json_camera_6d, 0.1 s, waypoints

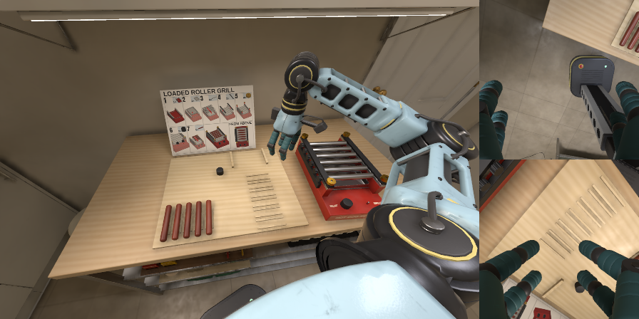R 134 -33 500, 0 70 71, -60 57 -56, 39, tips 19 -28 131, 19 28 131, -19 28 131, -19 -28 131. L -440 106 137, 0 70 72, 88 -34 33, 112, tips 19 66 131, 19 -66 131, -19 -66 131, -19 66 131. Base. Head -28 46. Camera 560, 0 -70 -72
{"right": {"position": [0.134, -0.033, 0.500], "rotation": [0.797, 0.431, -0.422, -0.604, 0.567, -0.560], "gripper": 0.039, "thumb": [0.019, -0.028, 0.131], "index": [0.019, 0.028, 0.131], "middle": [-0.019, 0.028, 0.131], "ring": [-0.019, -0.028, 0.131]}, "left": {"position": [-0.440, 0.106, 0.137], "rotation": [-0.475, -0.631, 0.613, 0.880, -0.340, 0.332], "gripper": 0.112, "thumb": [0.019, 0.066, 0.131], "index": [0.019, -0.066, 0.131], "middle": [-0.019, -0.066, 0.131], "ring": [-0.019, 0.066, 0.131]}, "base": [0.000, 0.000, 0.000], "head": [-0.495, 0.799]}

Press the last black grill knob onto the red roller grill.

{"right": {"position": [0.033, -0.049, 0.538], "rotation": [0.818, 0.414, -0.399, -0.575, 0.588, -0.568], "gripper": 0.039, "thumb": [0.019, -0.027, 0.131], "index": [0.019, 0.028, 0.131], "middle": [-0.019, 0.028, 0.131], "ring": [-0.019, -0.027, 0.130]}, "left": {"position": [-0.440, 0.106, 0.136], "rotation": [-0.475, -0.631, 0.613, 0.880, -0.342, 0.330], "gripper": 0.112, "thumb": [0.019, 0.066, 0.131], "index": [0.019, -0.066, 0.131], "middle": [-0.019, -0.066, 0.131], "ring": [-0.019, 0.066, 0.131]}, "base": [0.000, 0.000, 0.000], "head": [-0.480, 0.799]}
